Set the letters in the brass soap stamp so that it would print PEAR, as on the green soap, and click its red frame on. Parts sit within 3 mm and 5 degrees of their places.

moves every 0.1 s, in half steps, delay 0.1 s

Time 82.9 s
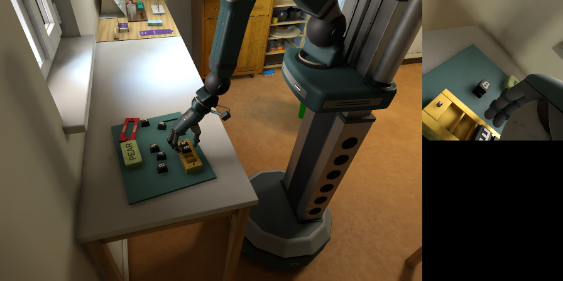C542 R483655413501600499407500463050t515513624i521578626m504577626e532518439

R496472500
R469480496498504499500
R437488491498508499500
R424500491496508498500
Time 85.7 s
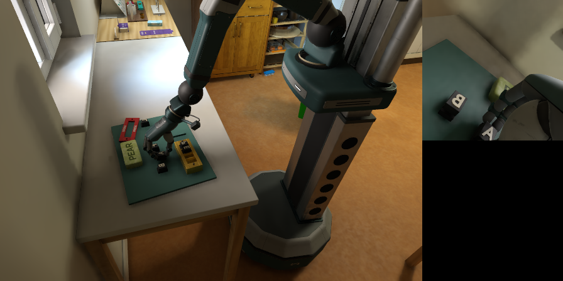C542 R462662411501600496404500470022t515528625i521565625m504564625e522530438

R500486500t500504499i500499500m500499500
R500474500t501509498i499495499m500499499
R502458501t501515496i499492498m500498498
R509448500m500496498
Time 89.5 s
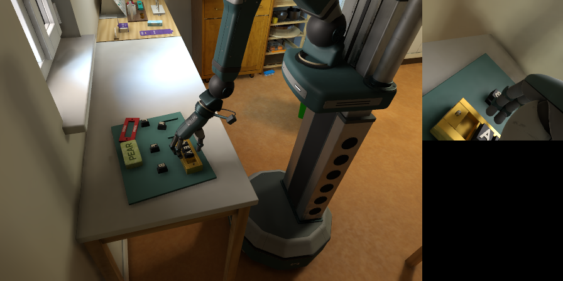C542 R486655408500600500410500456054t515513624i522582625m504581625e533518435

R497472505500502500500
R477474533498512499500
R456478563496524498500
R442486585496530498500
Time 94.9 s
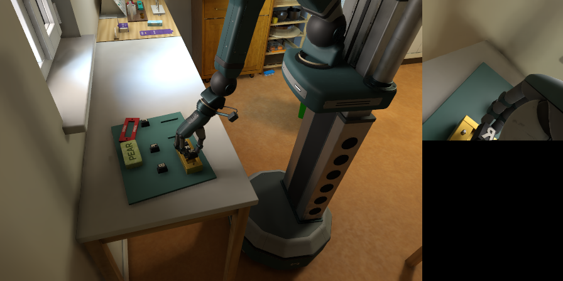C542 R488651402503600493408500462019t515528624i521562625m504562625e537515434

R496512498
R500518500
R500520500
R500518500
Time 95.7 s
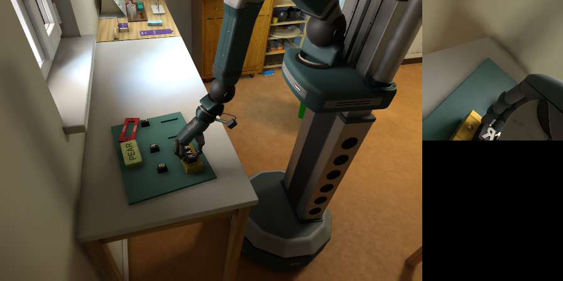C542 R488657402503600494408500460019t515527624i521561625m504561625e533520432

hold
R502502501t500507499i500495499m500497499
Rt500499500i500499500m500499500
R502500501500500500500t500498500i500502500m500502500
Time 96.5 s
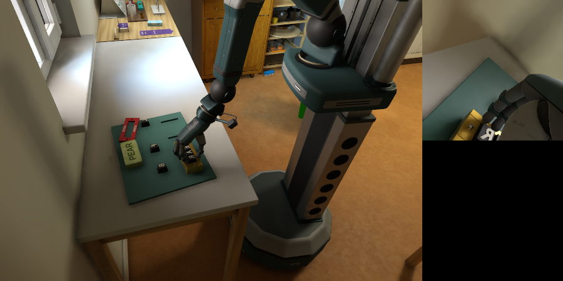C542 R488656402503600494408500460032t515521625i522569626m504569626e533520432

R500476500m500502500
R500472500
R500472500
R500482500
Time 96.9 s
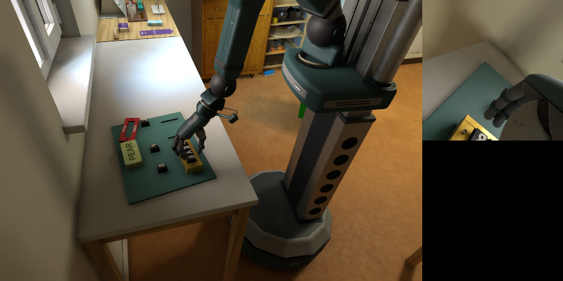C542 R488651402503600494408500460037t515521625i522572626m504573626e536516434

hold
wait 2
Rt500497501i499505501m500495498
Rt500487502i497516502m500483487
Rt500476501i495526500m501473469
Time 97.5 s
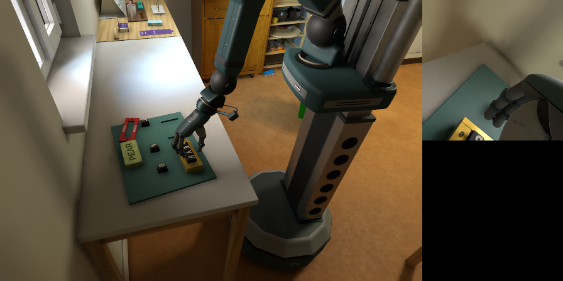C542 R488650402503600494408500460037t515520625i521573626m504572625e537514435

Rt501472498i495527497m502476459
Rt500479497m502488467
Rt500489497m501499481
Rm500500491
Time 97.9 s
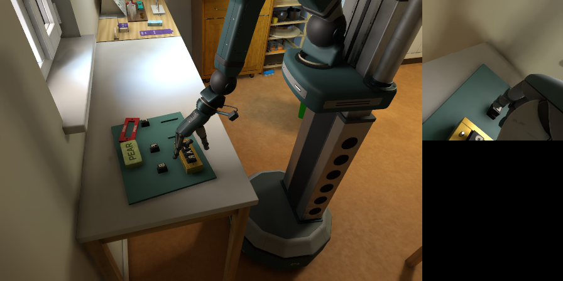C542 R488650402503600494408500460065t515492624i516602625m506543584e537515435

Rm500500495
hold
hold
hold
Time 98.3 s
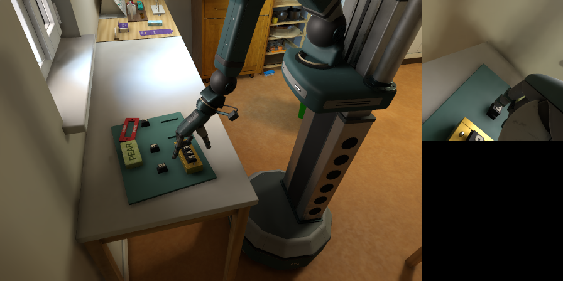C542 R488650402503600494408500460070t515488623i516603625m506544575e537515435

R480494514500504500500t500504501i499497501
R455488529500510500500t500515501i499487501
R430486546500516500500t500516499
R413486560502518501500t500514496i500490497
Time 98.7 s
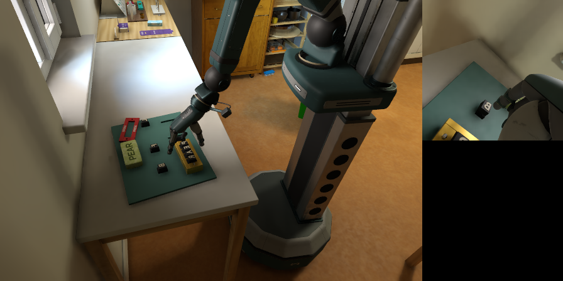C542 R481648406503600494406500465057t515497624i515595626m506544575e536514437

R403492566502520501500t500508493i500492489
R401500569502520501500t500504494i500495492
R403510570502518501500t500502495i500497493
R402516568502516501500t500504498i500499501m500500499
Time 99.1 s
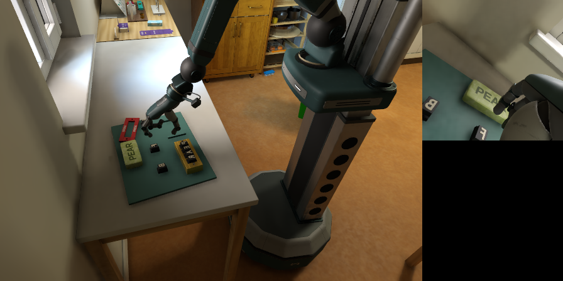C542 R461647420502600494402500479040t515509617i515584617m506544575e530517444

R402520568502516501500t498501498i500500499
R405522567501514503500i500500499
R413520564501512503500t500499499
R423518556502510501500
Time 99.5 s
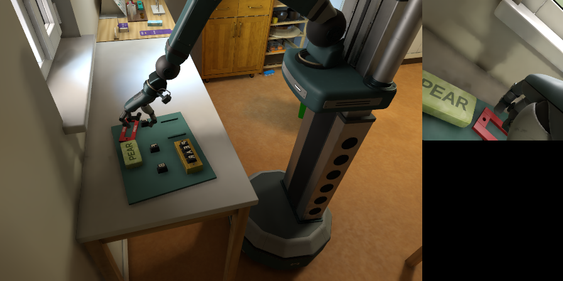C542 R440652434501600495400500490038t514510615i515584616m506544574e521527451

R439514543502508501500
R457510532501506503500
R478504518
hold
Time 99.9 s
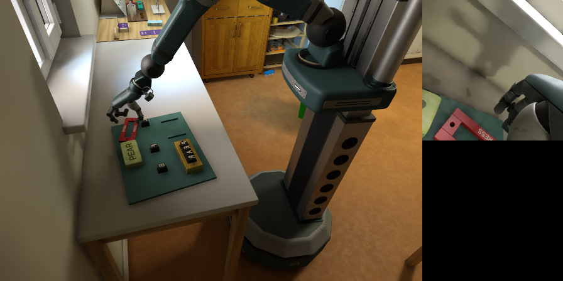C542 R428654442500600495400500496039t515510615i515584616m506544574e515536456

R499500502500500500500
hold
hold
R500510500
R500524500
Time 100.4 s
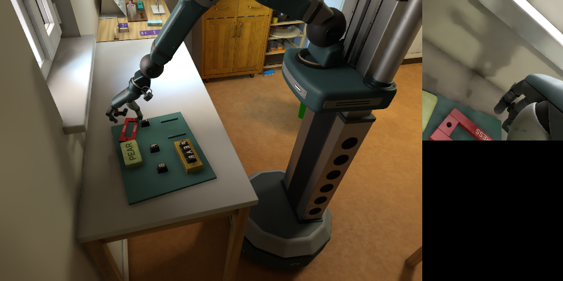C542 R427655443500600495400500496039t515510615i515584616m506544574e515537456

R498536499
R498540499
R500534500
R500530500
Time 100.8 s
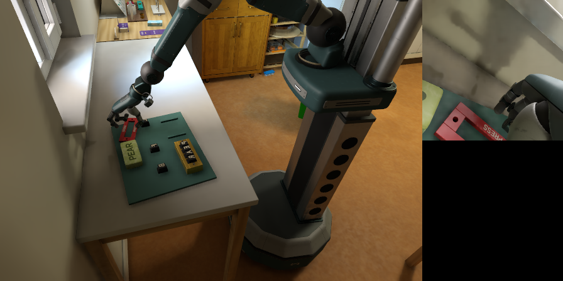C542 R427661443500600495400500496039t515510615i515584616m506544574e512542456

R500522500
R500516500
hold
hold
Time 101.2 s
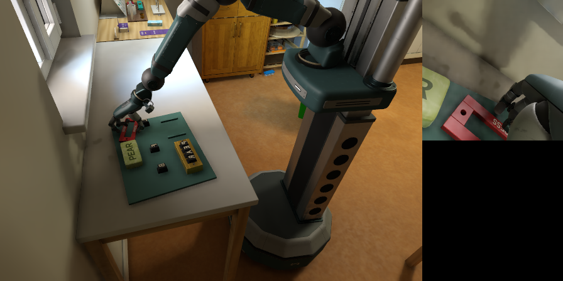C542 R427667443500600495400500496039t515510615i515584616m506544574e511546456

hold
R500502500t501503496i501495493
R500504500t501505493
R500506500t501505493i501496493
R500504500t501504495i501496497
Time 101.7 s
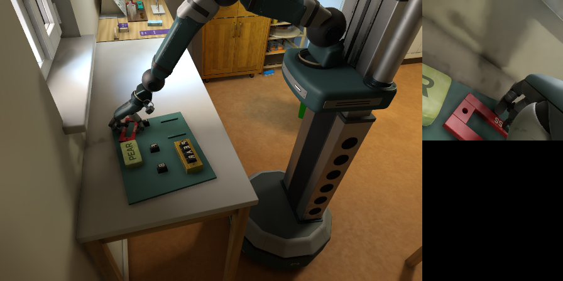C542 R427667443500600495400500496034t515513611i516579610m506544574e511546456

R499504502t500501499i500499499
Rt500502500i500498500
R500504500t500503500i500497500m500500498
Rt500504499i500496499m500500497
Rm500500497
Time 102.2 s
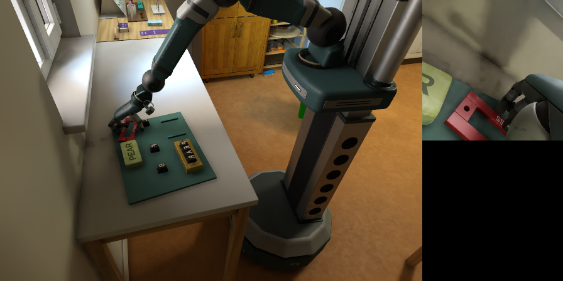C542 R427668443500600495400500496031t516515608i516578608m506544573e510547456

Rm500500497
Rm500500497
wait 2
R500502500
R500496500
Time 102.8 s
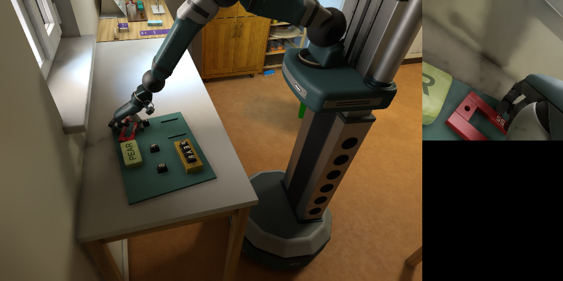C542 R427668443500600495400500496030t516516607i516579607m506544568e510547456

R500488500
R499478502
R501468503
R502460501t500505500i501494499m500500498
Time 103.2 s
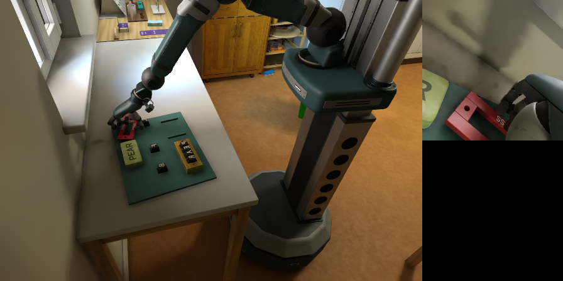C542 R427665443500600495400500496030t516516607i516579608m506544568e511545456

R500454500
R500456500t499506499i501493498m500500497
R500462500
R500478500t500508498i501492498m500501498
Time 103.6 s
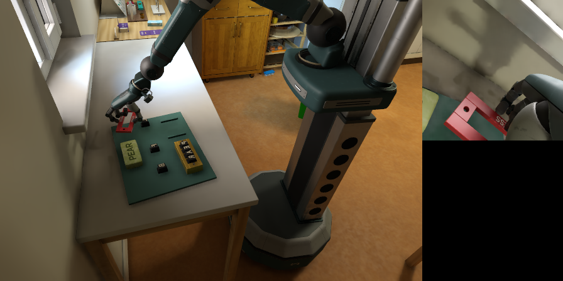C542 R427655443500600495400500496030t516516608i516578608m506544566e514538456

hold
Rm500501498
hold
R503500499
R515496492499498502500
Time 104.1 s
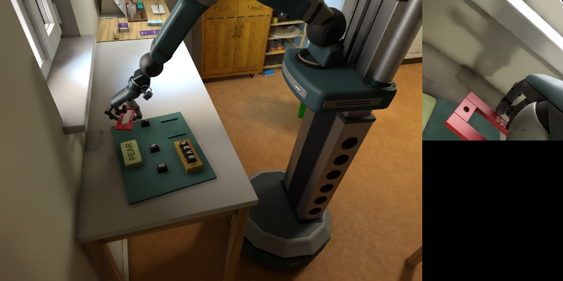C542 R427653443500600495400500496031t516516608i516578608m506545563e515536456

R531494482500496504500
R551496469499494506500
R567498459499492506500
R577500453499490506500
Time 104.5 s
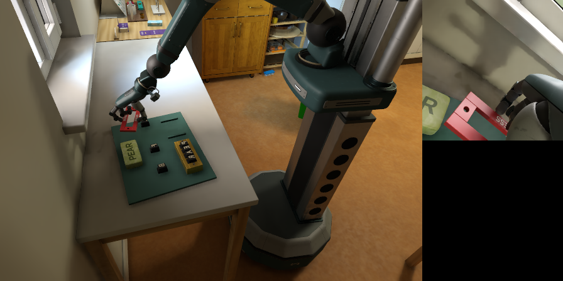C542 R434653439497600495400497493031t516516608i516578608m506545563e517532454

R582500451498488508500
R583500449498488508500
R582500451498486508500
R582500451498486508500
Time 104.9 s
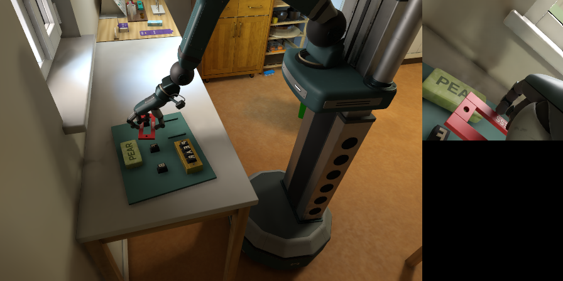C542 R451653428492599493402491485031t516516608i516578608m506545563e523525449

R583500449497486505500
R584500448496484507500
R583500449496484507500
R576500455497484505500
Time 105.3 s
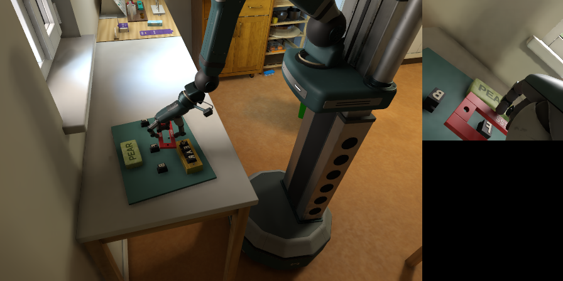C542 R469652418486599491405484474031t516516608i516578608m506545563e527521442

R564500460497486505500
R553502468497488505500
R544506475498490504500
R528512480
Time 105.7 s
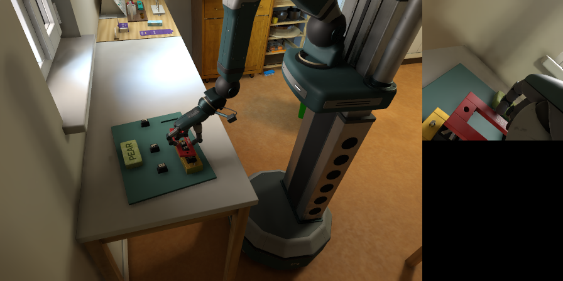C542 R483652410482598487409479464031t516516608i516578608m506545563e531520436

R514516489498498499500
R504512496
R501504498
hold
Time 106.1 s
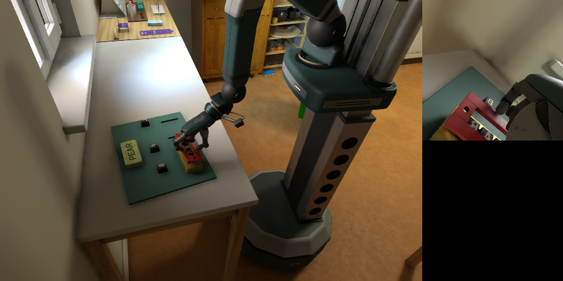C542 R487655407482597486410478462031t516516608i516578608m506545563e530523433

hold
R502504501502498501500
R501510503
R501510503502498501500
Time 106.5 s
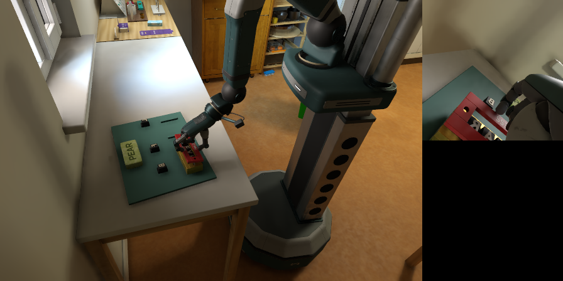C542 R487656407482597487410478461031t516516608i516578608m506545563e530523433

R500508500
R498506499
R498504499
R498502499
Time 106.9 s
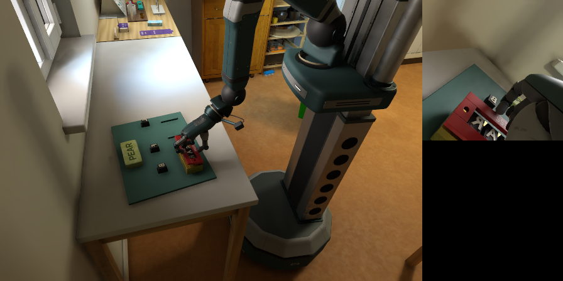C542 R487658407482598487411478461031t516516608i516578608m506545563e529525433

R496500498501500498500
R496502500504500493500
R497504501507500486500
R498506499509500482500
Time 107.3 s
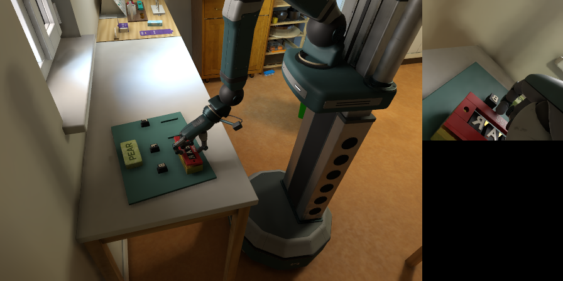C542 R486658407486598489410483460031t516516608i516578608m506545563e529525433

R498506499509502482500
R498504499510502480500
R498504499509500482500
R498502499505500489500
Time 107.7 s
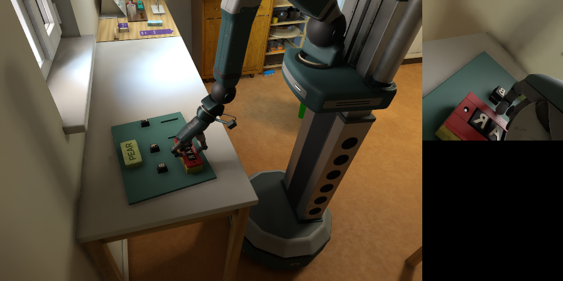C542 R486660407500600496408498460031t516516608i516578608m506545563e530522434

hold
hold
R499502502t500505499i501494499
Rt500502500i500498500
Rt500499502i500501502
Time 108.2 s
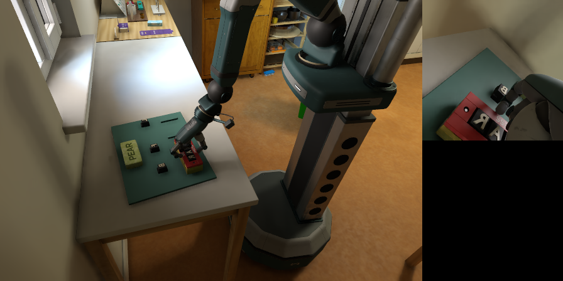C542 R486660407503600497408502460031t516516608i516578608m506545563e530522434

R500498500t499497504i499503505
R502496501t500495508i500505508
R502494501t500494507i500506508m500499505
R500488500t500496504i500503504m500498507
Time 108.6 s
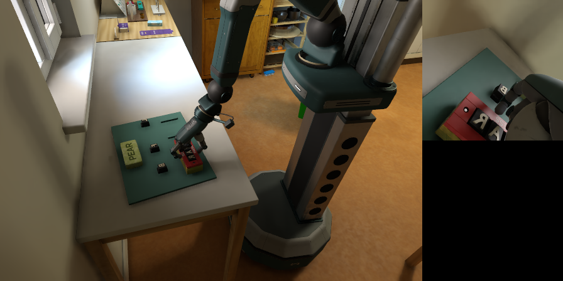C542 R486660407503600497408502460035t515513612i515581613m506545563e531522434

R500484500m500498508
R500484500m500500506
R500484500m500501504
R500490500
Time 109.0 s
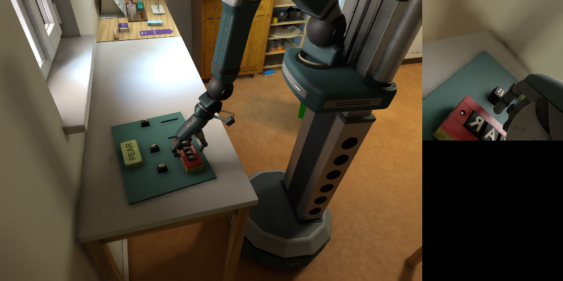C542 R487657407503600497408502460040t515509616i515584617m506543571e532519435

hold
Rm500500501
hold
R499500502t500503496i500495493
R497500505501498503500t501512490i501488490
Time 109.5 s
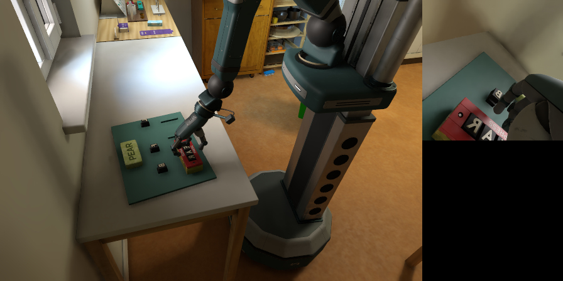C542 R487656407503600497408502460040t515509616i515584617m506544574e533518435

R495500511502496505500i501489492
R494502513t501510494i501491497
R495502511500502500500t501504498
R496502509500502500500t501504498i501495498m500500499
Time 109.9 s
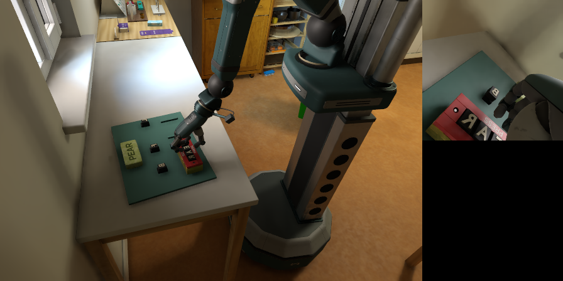C542 R485656409501600498409500459021t516521607i517571608m506544574e532519436

R496504509500502500500t501500500i500499500m500499500
R496506509500502500500t500501500m500500501
R496506507t500502500i500497500m500499500
R499506506500502500500t500501500i500501500m500501500
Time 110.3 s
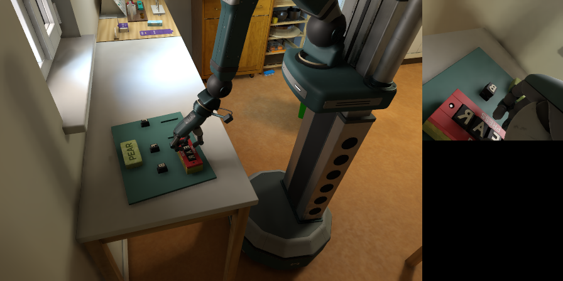C542 R485657411501600498408500461018t517523606i517569608m506543574e531519437

R499508506
R498510504
R499510502
R500510500
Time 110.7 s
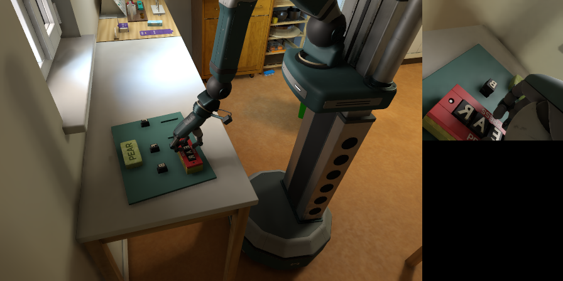C542 R484659412501600498408500461017t517524606i517570608m506544574e530521437

R500512500m500499500
R500512500
R500514500
R500518500
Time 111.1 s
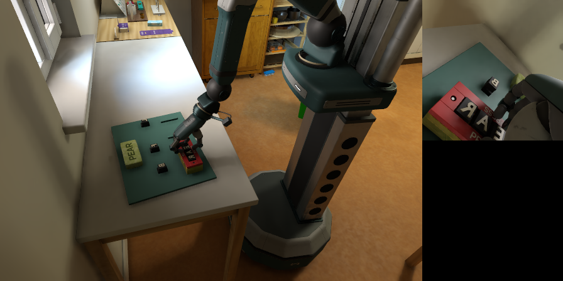C542 R484660412501600498408500462017t517524606i517569607m506543574e529522436

R500522500
R500526500t500500502i500500502
R500526500t500501501i500500501
Rt500504501i500497501m500500498
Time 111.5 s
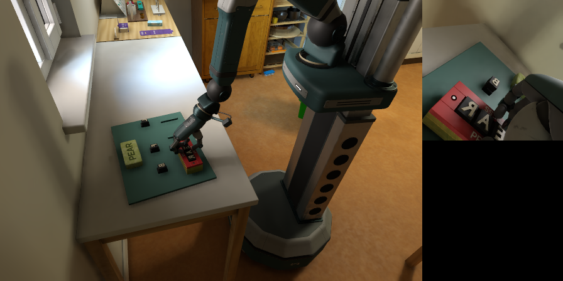C542 R484661412500600498408500462017t517524605i517570606m506543574e528523436

Rt501507500i501494500m500500497
R500526500t501508499i501492499m500500497
Rt501507500m500500497
Ri500496500m500500497
